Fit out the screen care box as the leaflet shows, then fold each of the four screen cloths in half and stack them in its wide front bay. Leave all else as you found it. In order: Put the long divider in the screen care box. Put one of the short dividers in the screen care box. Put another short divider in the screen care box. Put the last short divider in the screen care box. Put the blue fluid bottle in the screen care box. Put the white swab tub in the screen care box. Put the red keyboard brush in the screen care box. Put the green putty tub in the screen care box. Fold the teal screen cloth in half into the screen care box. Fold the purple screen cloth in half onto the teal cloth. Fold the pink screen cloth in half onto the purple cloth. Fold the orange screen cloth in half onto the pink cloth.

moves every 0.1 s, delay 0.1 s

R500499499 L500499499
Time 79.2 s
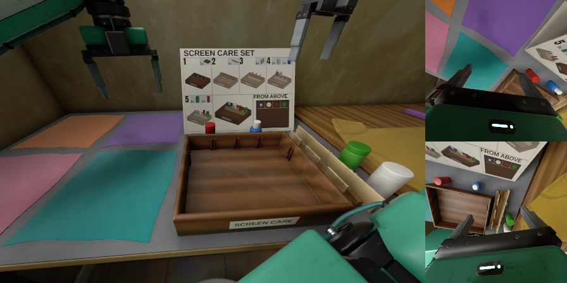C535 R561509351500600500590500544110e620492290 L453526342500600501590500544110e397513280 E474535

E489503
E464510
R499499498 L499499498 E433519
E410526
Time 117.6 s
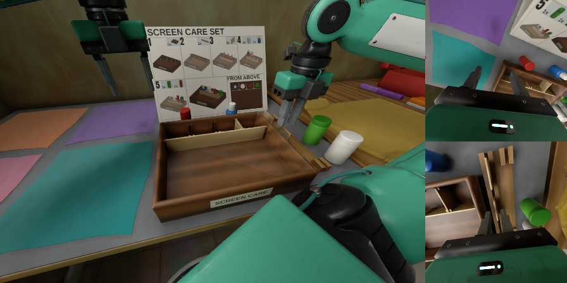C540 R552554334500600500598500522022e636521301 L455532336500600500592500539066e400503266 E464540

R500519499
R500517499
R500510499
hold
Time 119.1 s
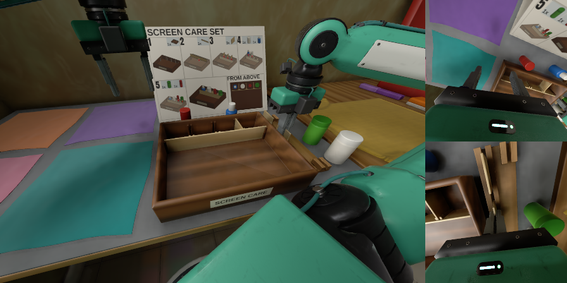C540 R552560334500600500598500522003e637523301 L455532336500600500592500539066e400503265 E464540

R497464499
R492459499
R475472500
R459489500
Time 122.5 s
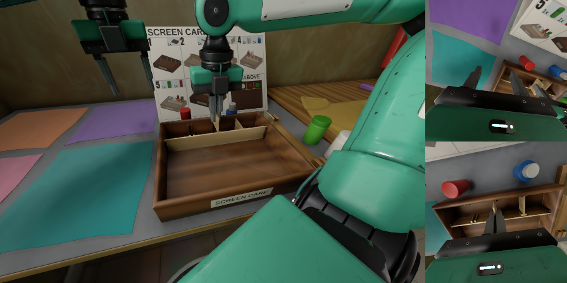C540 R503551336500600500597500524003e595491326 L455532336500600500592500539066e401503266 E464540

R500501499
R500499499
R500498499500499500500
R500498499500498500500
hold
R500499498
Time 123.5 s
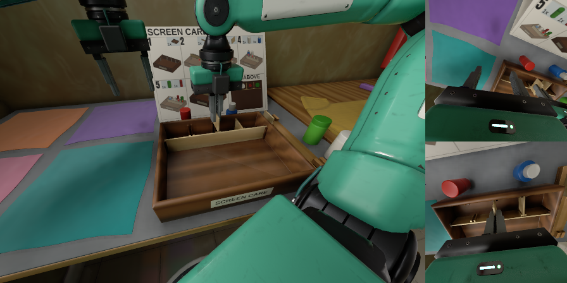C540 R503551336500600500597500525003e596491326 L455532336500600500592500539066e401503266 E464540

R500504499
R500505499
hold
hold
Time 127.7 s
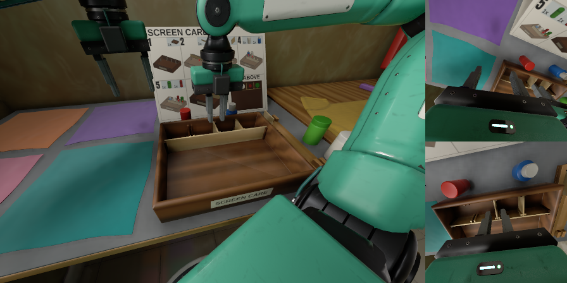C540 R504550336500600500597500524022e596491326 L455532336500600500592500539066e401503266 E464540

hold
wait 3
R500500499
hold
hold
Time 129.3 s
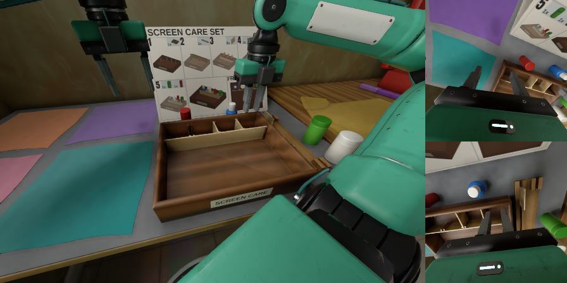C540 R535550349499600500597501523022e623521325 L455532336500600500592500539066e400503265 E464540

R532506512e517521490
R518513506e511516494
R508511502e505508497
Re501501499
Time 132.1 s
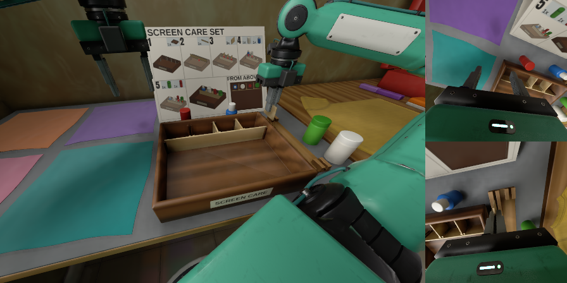C540 R546549353500600500598500522003e627514313 L455532336500600500592500539066e400503265 E464540

R458489483 L488500496
R449498481e466463508 L485499495e493498493
R448499480e463467510 L486499496e495495491
R449499480500499501500e460468509 L487499496e496494491
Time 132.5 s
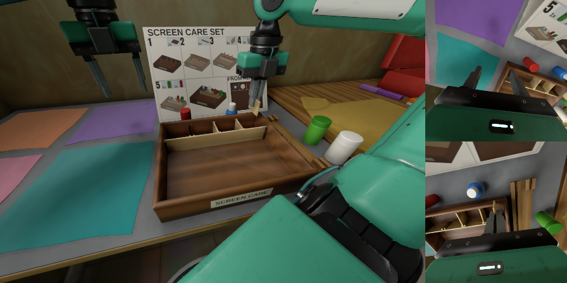C540 R526546346501600500598499522003e612497314 L450532335500600500592500539066e397502262 E464540

R448499481e460478517 L487498495e495495491
R447499481e460488528 L486498495
R448499481e459495533 L486500496
R448499480e456497532 L486500496
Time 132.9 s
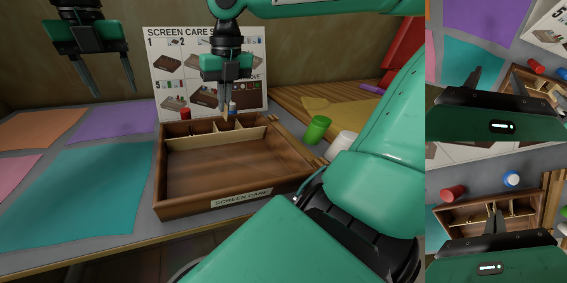C540 R503546338501600500597499523003e594489324 L444532334500600500592500539066e394501259 E464540

R452499481e457500530 L487499496
R466501487e469503523 L492499497
R481504493e482505515
R490505497e490506511
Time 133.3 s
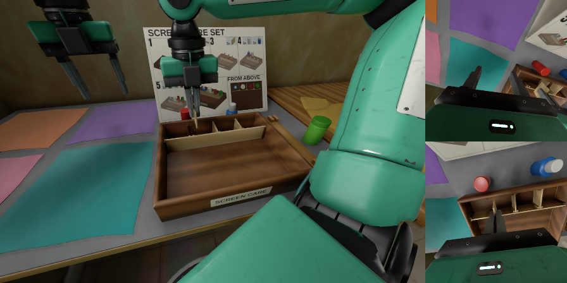C540 R488547333501600500597499523003e581489334 L440532333500600500592500539066e392502258 E464540

R492506498e491505509 L501499500
R494504500e494503506
hold
R500499500
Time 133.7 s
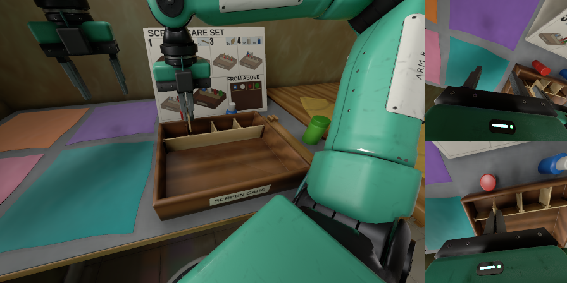C540 R486548332500600500597500523003e578490336 L440532333500600500592500539066e392502258 E464540

hold
hold
hold
R501499499
hold
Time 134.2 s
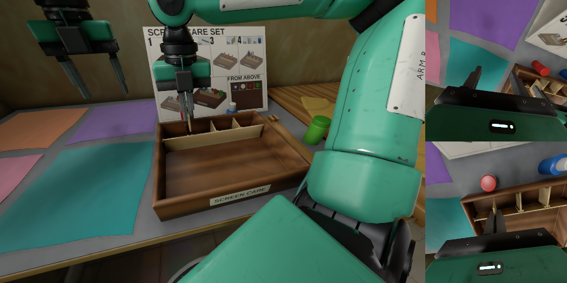C540 R486548332500600500597500523003e579490335 L440532333500600500592500539066e392501257 E464540

hold
R500499498
hold
hold
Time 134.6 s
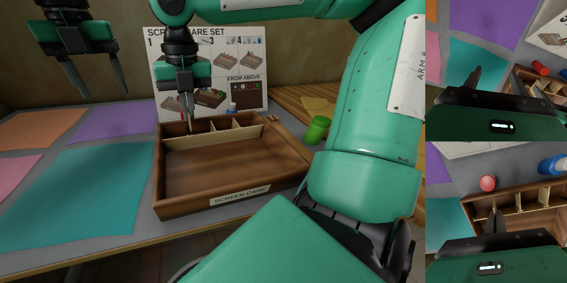C540 R486548332500600500597500523003e579490335 L440532333500600500592500539066e392501257 E464540

R499499499 L500499498
R498499499500499500500 L498499497 B500501497
R496499499500498500500 L496499496500499500500 B500502494
R495499498500498500500 L495499495500498500500 B500502491
R493499498500498500500 L494499494500497500500 B501503488
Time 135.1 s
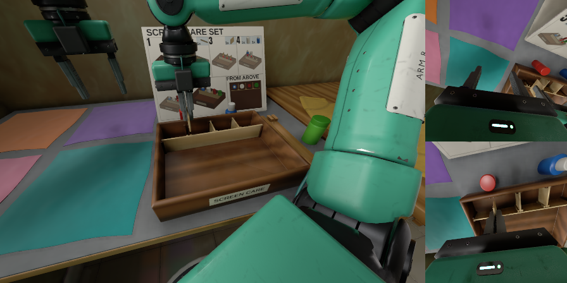C540 R485548332500600500597500525003e578490335 L439532332500600500592500540066e391501257 E464540

R492500498500497500500 L492499494500497500500 B501504486
R491500498501497500500 L490500493500497500500 B501504484
R490499497501496500500 L489500491500496500500 B501504482
R489499497500496501500 L490499490500496501500 B501505479
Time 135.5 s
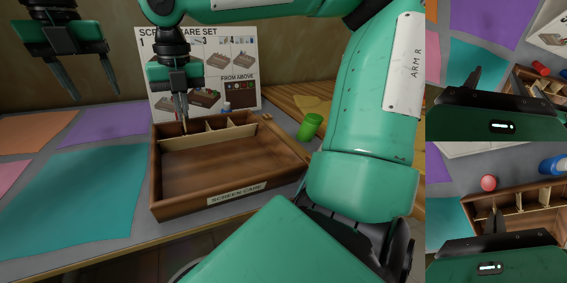C540 R482548331501600500596499528003e575489336 L436532330500600500590500543066e389502254 E464540

R488499497500496501500 L489499490500496500500 B501506478
R488499497500496500500 L489499490500496500500 B501506478
R487499496500496500500 L488499489500495500500 B501506478
R488499496500495500500 L489499489500495500500 B501506477
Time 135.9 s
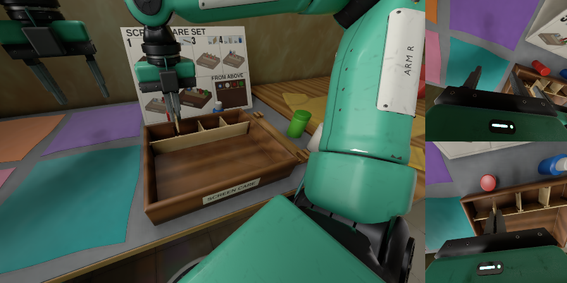C540 R476548330500600500594500535003e569488336 L431532326500600500587500550066e384502250 E464540

R489499496500495500500e486502505 L489499489500495500500 B501505477
R489499497500496500500e487507511 L490499490500496500500 B500505479
R490500497500496500500e487512515 L491499491500496500500 B500505480
R490500496500496500500e487514515 L492499490500497500500 B501505481
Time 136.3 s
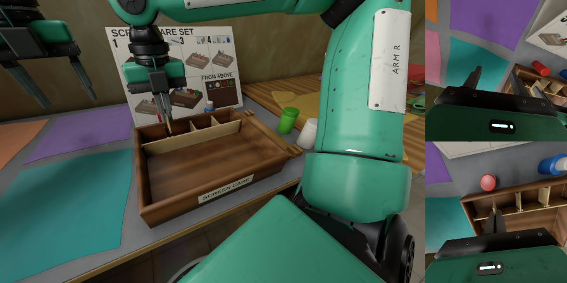C540 R471548329500600500591500541003e564490339 L426532322500600500583500556066e380502245 E464540

R492500497500497500500e488514515 L492499491500497500500e496498490 B501504483
R493499497500498500500e489513514 L493499493500497500500e496498492 B501504486
R495499497500498500500e491512512 L496499494 B500503489
R496499497500498500500e492510510 L497499495500498500500 B500502491
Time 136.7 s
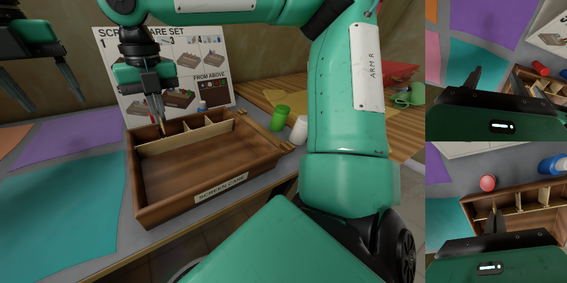C540 R468548328500600500589500545003e559495345 L423532319500600500581500559066e379502241 E464540

R498499498e494507507 L498499496 B500501494
R499499499e497504504
hold
hold
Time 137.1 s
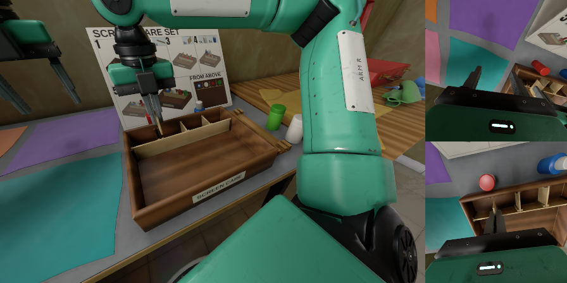C540 R467548328500600500589500546003e557497347 L422532318500600500580500560066e378501240 E464540

R499499499500499500500e496505504
R497500500e494509508
R496500501500498500500e492512510
R496500500e493512509
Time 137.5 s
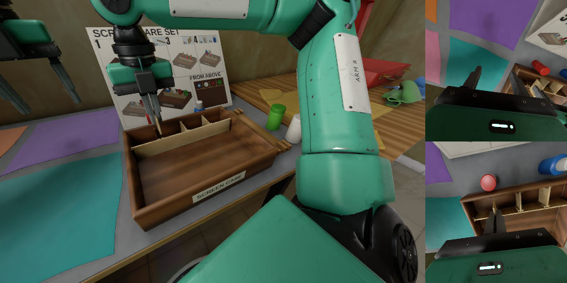C540 R466548328501600500588500547003e556500350 L422532318500600500580500560066e378501240 E464540

R498502499501499501500e495508506
R499503499
R500504499500499500500
R500504499
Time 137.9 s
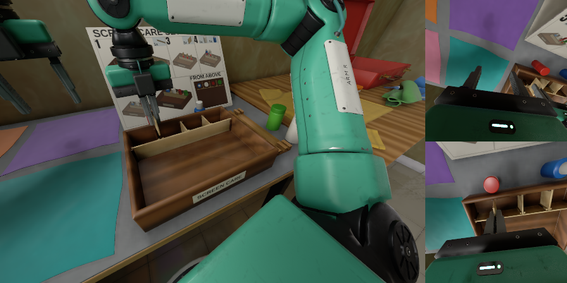C540 R465549328500600500587500549003e555502351 L422532318500600500580500560066e378501240 E464540

R500502499
R501500499
hold
hold
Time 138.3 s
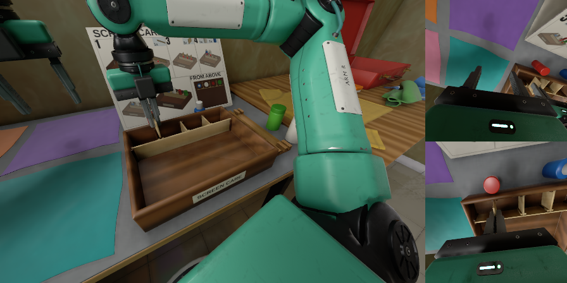C540 R465550328500600500587500549003e555502352 L422532318500600500580500560066e378501240 E464540

R500501499
R500502499
R500503499
R500503499
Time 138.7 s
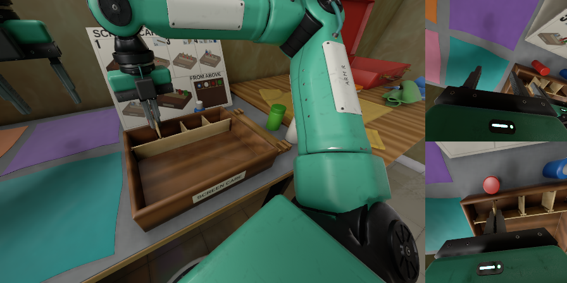C540 R465551328500600500587500549003e555503352 L422532318500600500580500560066e378501240 E464540

R500503499
R501503500
hold
R500500499
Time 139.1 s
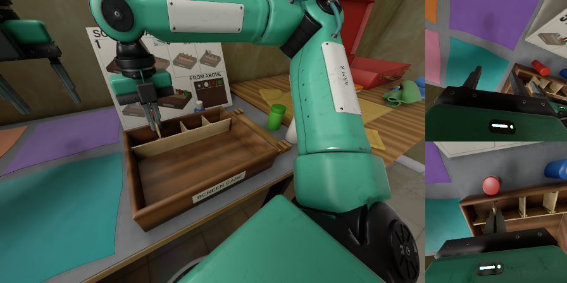C540 R465553328500600500587500549003e555503352 L422532318500600500580500560066e378501240 E464540

hold
hold
R501504499
R501509499
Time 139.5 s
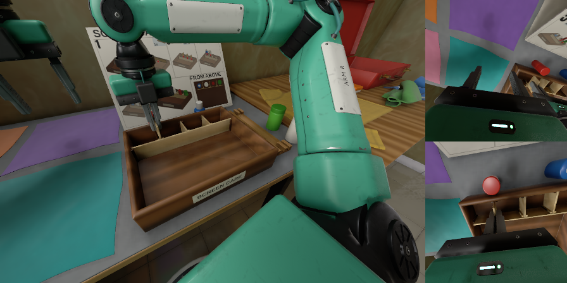C540 R465554328500600500587500549003e555503352 L422532318500600500580500560066e378501240 E464540

R500511499
R500510499
R500510499e498507505
R501510499
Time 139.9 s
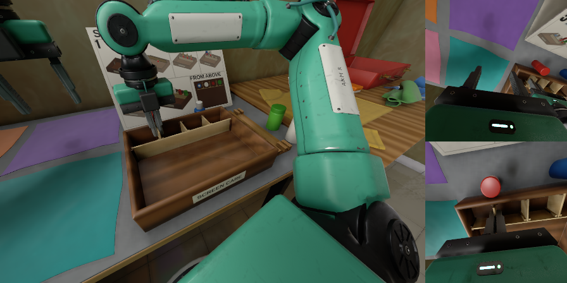C540 R465559328500600500587500549003e554505353 L422532318500600500580500560066e378501240 E464540

R501509499
R500506499
R500505499
R500504499
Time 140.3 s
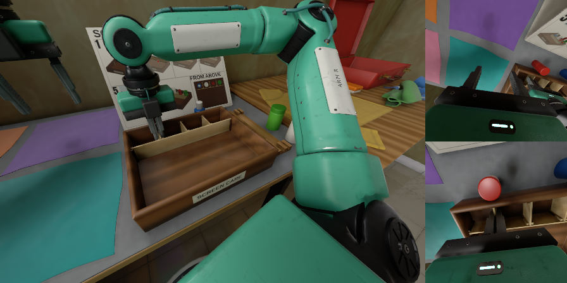C540 R465562328500600500587500549003e554506354 L422532318500600500580500560066e378502240 E464540

R500502500
hold
R501502499
hold
R501502499500500500519
R500501499
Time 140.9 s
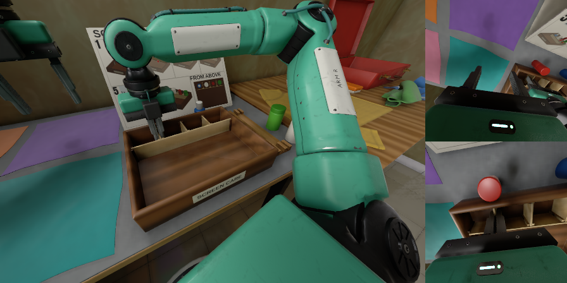C540 R465562328500600500587500549006e554506354 L422532318500600500580500560066e378502240 E464540

R500498500
R500496499
R501495499500500500503
R502483500
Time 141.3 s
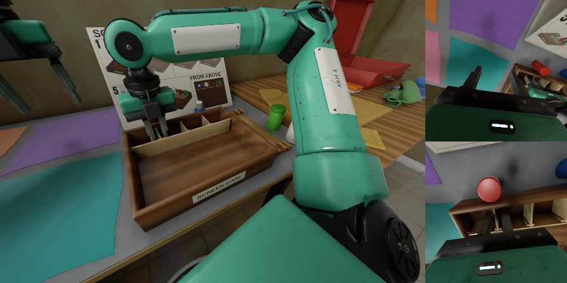C540 R465562328500600500587500549025e554506354 L422532318500600500580500560066e378501240 E464540

R502469500e502493495
R502462499e502491493
R502464499e501490493
R502477500e500494496
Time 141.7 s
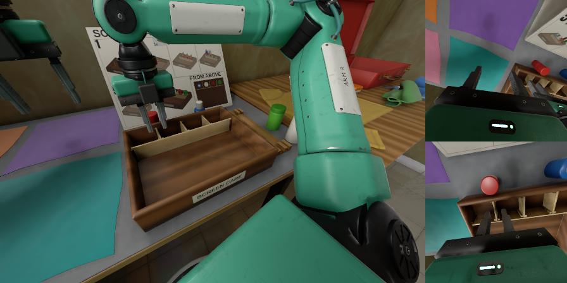C540 R466549328500600500587500549025e556502351 L422532318500600500580500560066e378501240 E464540

R501492500501500500503
hold
hold
hold
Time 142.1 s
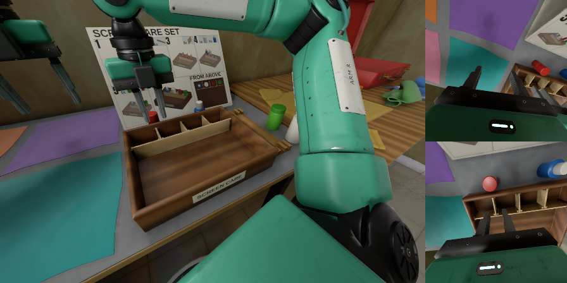C540 R466546329500600500587500549028e556501350 L422532318500600500580500560066e378501240 E464540

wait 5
R511499513500501500504
R521498527500501500509
R526498534500501500500e527516507
R526498533500501500514e525517507
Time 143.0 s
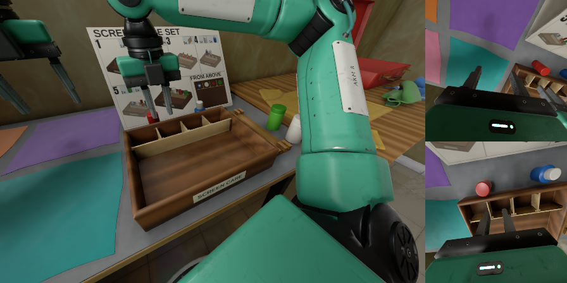C540 R472545336500600500588500548028e564505352 L422532318500600500580500560066e378502240 E464540

R525498532e525511502
R525498531500501500506e525503496
R525498532
R524498531501501499500
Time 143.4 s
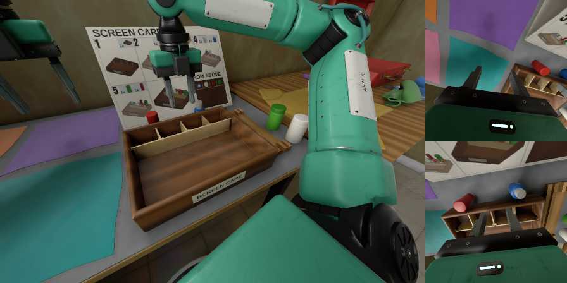C540 R483545351499600499588501547046e576508351 L422532318500600500580500560066e378501240 E464540

R519503525501501499500
R514507516
R507506507
hold
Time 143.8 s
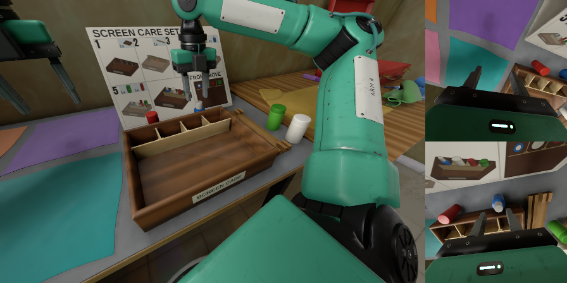C540 R490547360500600500589500546046e581512351 L422532318500600500580500560066e378501240 E464540

hold
hold
hold
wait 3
R500498499
